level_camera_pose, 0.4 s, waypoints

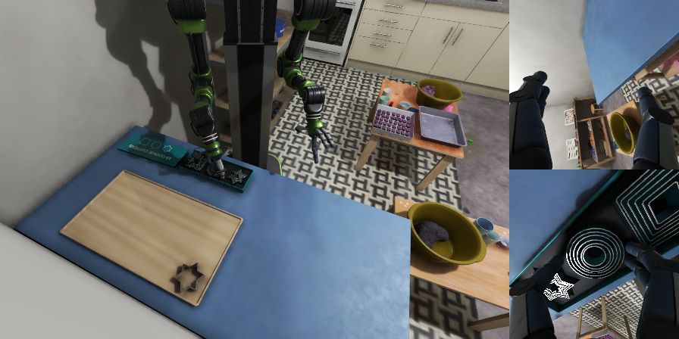R -151 780 653, 1 100 0, -52 1 86, 90, tips 0 -54 146, 12 53 147, -12 53 147. L 277 671 645, 17 32 -93, -6 95 31, 126, tips 0 75 145, 12 -74 147, -12 -74 147. Base. Camera 1612, 1 77 64, 100 -1 0
R462695413501600500448501586090t500500500i500500500m500500500 L569668411517532407494595531126t500500500i500500500m500500500 B500500500

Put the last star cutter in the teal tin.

R459685412501600500450501587090
